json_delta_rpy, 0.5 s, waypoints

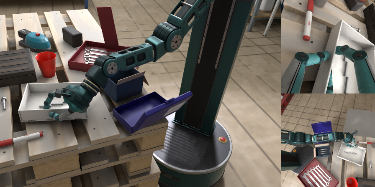R 686 -314 45, 37 -68 -63, -82 -56 12, 15, tips 0 -4 147, 19 11 153, -17 10 153. Camera 1148 228 643, -72 -35 -59, -48 87 7

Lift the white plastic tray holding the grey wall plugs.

{"arm": {"position": {"x": -14.3, "y": 84.8, "z": 85.0}, "rotation": {"roll": 7.8, "pitch": 7.6, "yaw": 3.5}, "grip": 0.11, "thumb": {"thumb_x": 0.0, "thumb_y": 21.9, "thumb_z": -18.0}, "index": {"index_x": -7.3, "index_y": -3.9, "index_z": -2.9}, "middle": {"middle_x": 3.1, "middle_y": -1.3, "middle_z": -1.5}}}
